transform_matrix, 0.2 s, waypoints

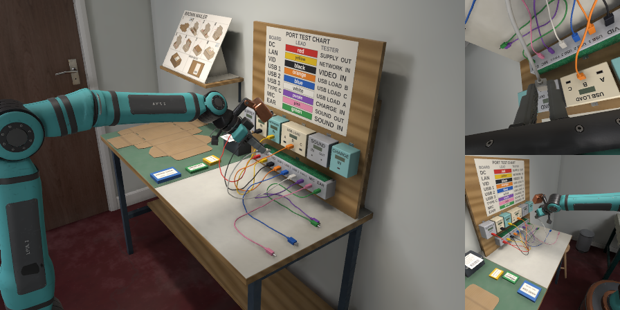R 806 -120 236, 62 -39 -68, 53 85 0, 16. Base. Camera -30 -951 781, 58 68 -44, 76 -65 -1
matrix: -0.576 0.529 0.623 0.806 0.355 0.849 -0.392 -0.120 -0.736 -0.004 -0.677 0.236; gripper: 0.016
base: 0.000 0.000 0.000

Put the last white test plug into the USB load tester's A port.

matrix: -0.638 0.324 0.698 0.862 0.222 0.946 -0.236 -0.083 -0.737 0.004 -0.676 0.241; gripper: 0.000
